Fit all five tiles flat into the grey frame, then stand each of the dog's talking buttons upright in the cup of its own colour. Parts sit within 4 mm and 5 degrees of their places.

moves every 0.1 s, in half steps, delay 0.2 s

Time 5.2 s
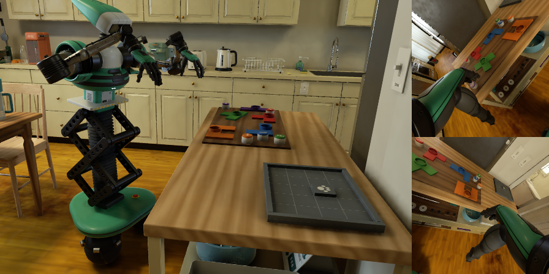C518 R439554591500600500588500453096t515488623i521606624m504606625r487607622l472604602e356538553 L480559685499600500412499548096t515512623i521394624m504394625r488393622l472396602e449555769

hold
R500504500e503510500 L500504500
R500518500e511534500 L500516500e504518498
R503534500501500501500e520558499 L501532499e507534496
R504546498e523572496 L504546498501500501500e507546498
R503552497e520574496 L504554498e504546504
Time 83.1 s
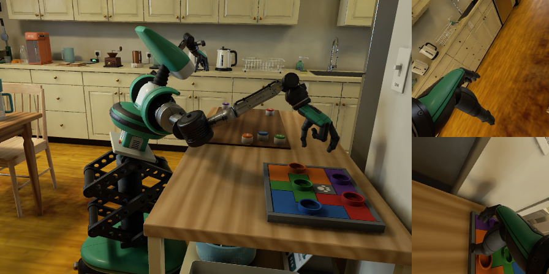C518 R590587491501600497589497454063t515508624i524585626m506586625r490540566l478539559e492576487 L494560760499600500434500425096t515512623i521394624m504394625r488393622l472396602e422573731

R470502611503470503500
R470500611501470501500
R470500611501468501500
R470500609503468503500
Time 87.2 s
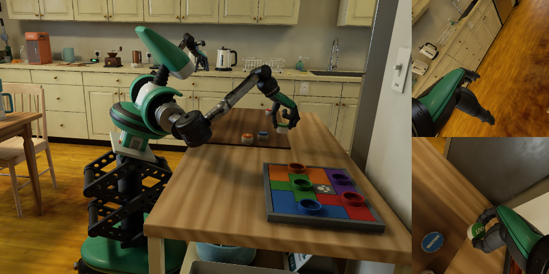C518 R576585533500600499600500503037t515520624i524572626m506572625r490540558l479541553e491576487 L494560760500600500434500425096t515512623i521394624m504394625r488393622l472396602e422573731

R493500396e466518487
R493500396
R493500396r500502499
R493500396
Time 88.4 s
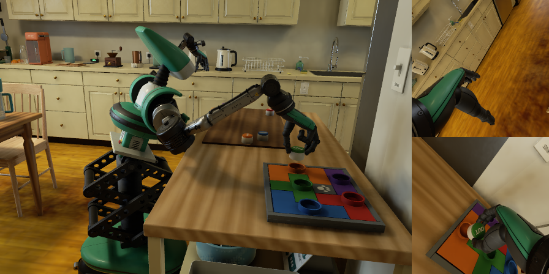C518 R572585466500600499600500503037t515520624i524572626m506572625r490543556l478541551e479580483 L494560760500600500434500425096t515512623i521394624m504394625r488393622l472396602e422573731

R496514428
R497520451
R499518475
R500514492
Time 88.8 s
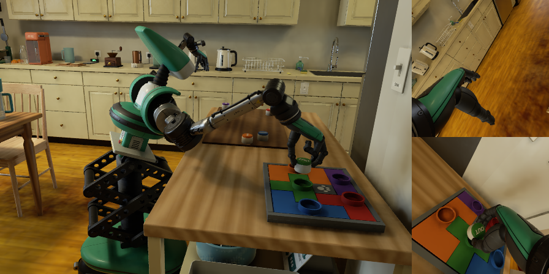C518 R570587446500600499600500503037t515520624i524572626m506572625r490543556l478541551e486577485 L494560760499600500434500425096t515512623i521394624m504394625r488393622l472396602e422573731

R500508500
Rt500517496
R500500500500498500500
R500500500
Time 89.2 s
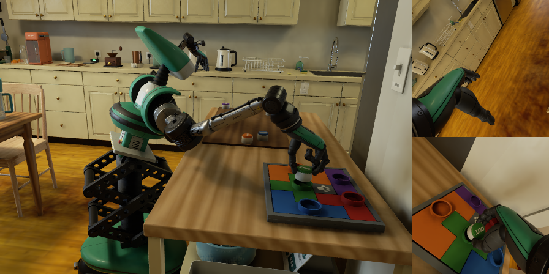C518 R570590444500600499600500503037t515520624i524572626m506572625r490543556l478541551e485577484 L494560760499600500434500425096t515512623i521394624m504394625r488393622l472396602e422573731

hold
hold
hold
hold
R499502499
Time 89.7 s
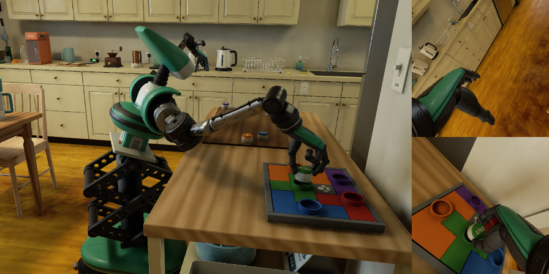C518 R570590444500600499600500503037t514520624i524571626m506571625r490543556l478541551e485577484 L494560760500600500434500425096t515512623i521394624m504394625r488393622l472396602e422573731

R499506499
R499512499
R500516500
R500520500
R499520499
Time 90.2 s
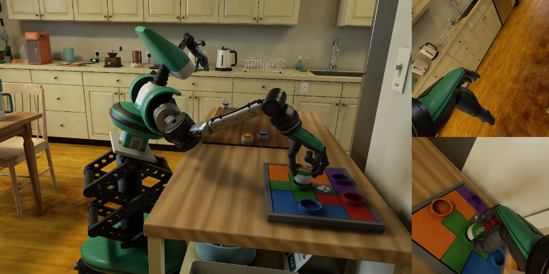C518 R570592444500600499600500503037t514520624i524571626m506571625r490543556l478541551e484578484 L494560760500600500434500425096t515512623i521394624m504394625r488393622l472396602e422573731

R499516499t502519496
R500510500
hold
hold
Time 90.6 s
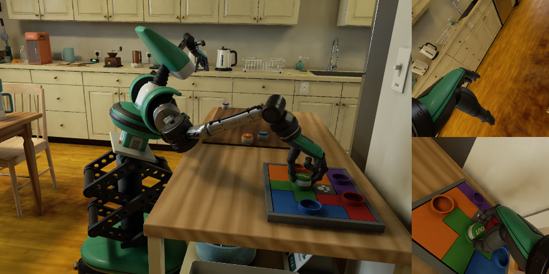C518 R570596444500600499600500504037t514520624i524571626m506571625r490543556l478541551e482579484 L494560760500600500434500425096t515512623i521394624m504394625r488393622l472396602e422573731

hold
Rt501509499i499495499m500496499
Rt500499500i500499500m500499500
R499496501i500501500m500501500
R499494501t500499500i500502500m500502500
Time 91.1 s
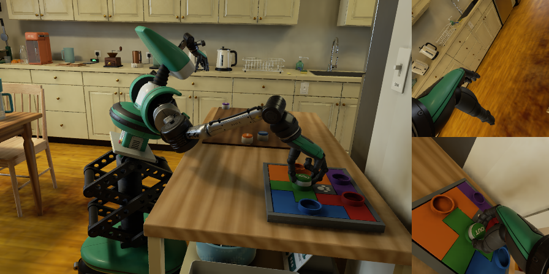C518 R570596444500600499600500503038t514519624i524572626m506571625r490543556l478541551e482579484 L494560760500600500434500425096t515512623i521394624m504394625r488393622l472396602e422573731

R500488500t500499500i500503500m500503500
R500482500t500498500i500503500m500503500
R499470504t500493500i500509500m500508500r500498504l500499502
R498462514t501490500i500512500m500511500r500499503l500498505
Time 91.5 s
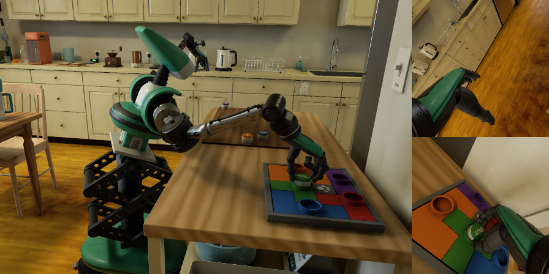C518 R570594444500600499600500503043t514517624i524575626m506575626r490543556l478541551e483578484 L494560760500600500434500425096t515512623i521394624m504394625r488393622l472396602e422573731

R493468543t501493500i500509500r500498507
R487480573499498501500
R482492593499496501500r500500504l501500502e454524488
R483496607500494500500r500500502e453526492
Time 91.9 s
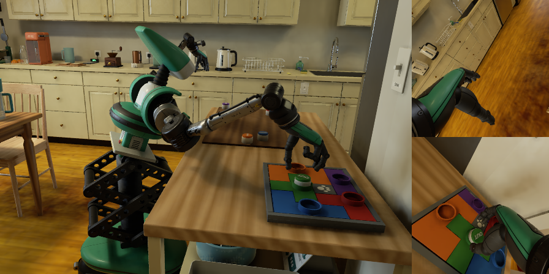C518 R569588450500600498600500503062t515508624i524586626m506585626r490541561l478539556e483578484 L494560760499600500434500425096t515512623i521394624m504394625r488393622l472396602e422573731

R483500612503494500500r500500502l500500502e463522493
R482500614l500500502
R480498613501496501500r500500502
R480502613501494501500
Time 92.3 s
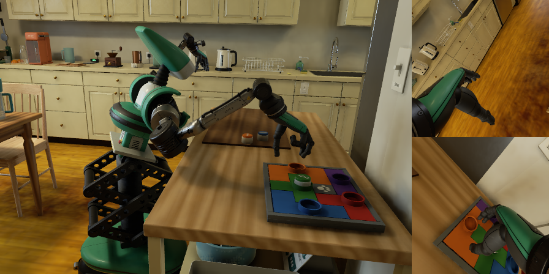C518 R566587472501600498600500507063t515508624i524586626m506585626r490541565l478539558e473583482 L494560760500600500434500425096t515512623i521394624m504394625r488393622l472396602e422573731

R483500612l501500501
R483500612501496501500e500504500
R482500614501494501500e510504501
R482500614501494501500
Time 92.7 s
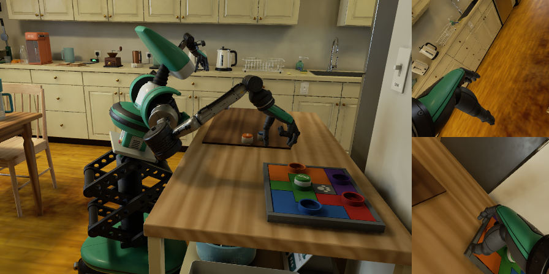C518 R562587496500600498600500510063t515508624i524586626m506585626r490541566l479539559e468584481 L494560760499600500434500425096t515512623i521394624m504394625r488393622l472396602e422573731

R483498612503494500500
R481498611
R481498611500496500500
R481500611500494500500
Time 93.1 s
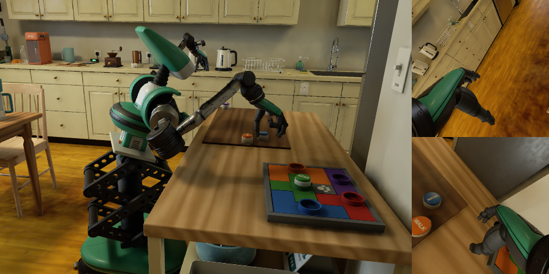C518 R558587522500600499599500514063t515508624i524586626m506585626r490541566l479539560e472583482 L494560760500600500434500425096t515512623i521394624m504394625r488393622l472396602e422573731

R483500612
R484500611501496501500
R483498610501494501500
R481498611
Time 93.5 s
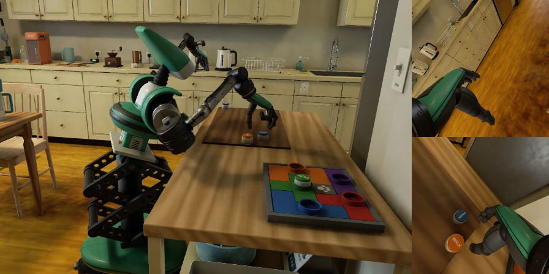C518 R554587546500600498599500517063t515508624i524586626m506585626r490541566l479539560e482578484 L494560760499600500434500425096t515512623i521394624m504394625r488393622l472396602e422573731

R481500611501496499500
R483500612501496499500e584470545
R483500612500494500500e583462555 Le494496500
R482498614500494500500e579460565
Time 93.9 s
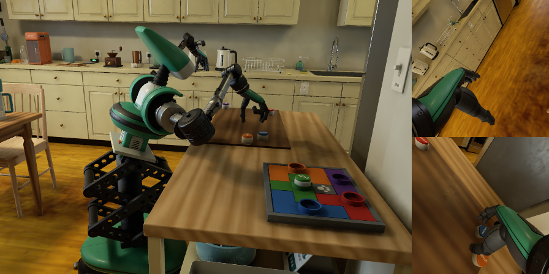C518 R551587567501600499598500520063t515508624i524586626m506585626r490541566l479539560e495574488 L494560760499600500434500425096t515512623i521394624m504394625r488393622l472396602e422573731

R481498611500496500500e578462569
R483500610500496500500
R483498612501496499500
R480500613501494499500
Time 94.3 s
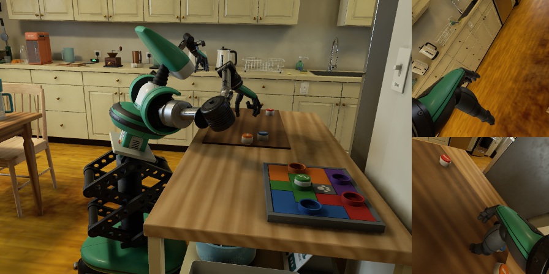C518 R547587590500600498597500523063t515508624i524586626m506585626r490541566l479539560e512566502 L494560760499600500434500425096t515512623i521394624m504394625r488393622l472396602e422573731

R481498611e550470596
R481498611503496500500e540470600
R481500611503496500500e532474604
R481500611500494500500e522474608
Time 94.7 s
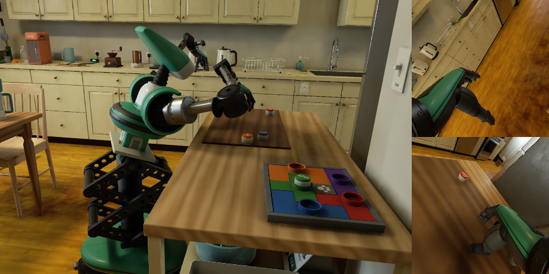C518 R543587617500600499596500527063t515508624i524586626m506585626r490541566l479539560e527558528 L494560760499600500434500425096t515512623i521394624m504394625r488393622l472396602e422573731

R481500611500494500500
R481500611501494499500
R481498611
R481498611503496500500e491488601
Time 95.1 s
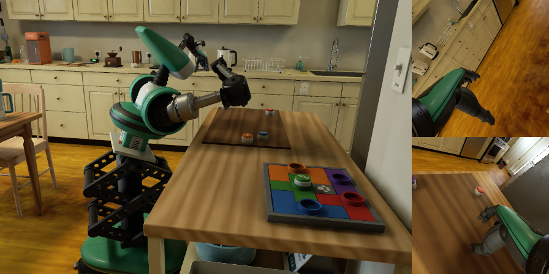C518 R539588640500600498595500531063t515508624i524586626m506585626r490541566l479539560e531554551 L494560760499600500434500425096t515512623i521394624m504394625r488393622l472396602e422573731

R481500611503494500500e482488601
R483500610e475492600
R481498611501496499500
R483500610501494499500
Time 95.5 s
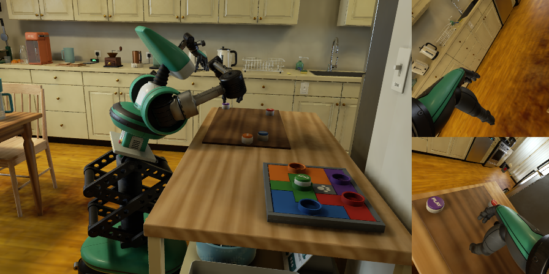C518 R535588661500600498594500533063t515508624i524586626m506585626r490541566l479539560e529552568 L494560760499600500434500425096t515512623i521394624m504394625r488393622l472396602e422573731

R485502601e451488588
R486506588503496500500e450486571
R491510565
R495516544
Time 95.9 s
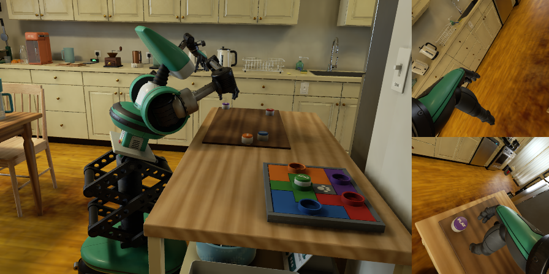C518 R532588683500600498593500536063t515508624i524586626m506585626r490541566l479539560e521551589 L494560760499600500434500425096t515512623i521394624m504394625r488393622l472396602e422573731

R501514520501498499500
R500510506
hold
hold
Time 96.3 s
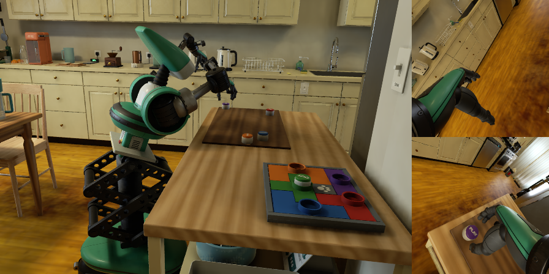C518 R531591692500600499593500537063t515508624i524586626m506585626r490541566l479539560e515552598 L494560760499600500434500425096t515512623i521394624m504394625r488393622l472396602e422573731

hold
R501512501
R503526503
R503532503
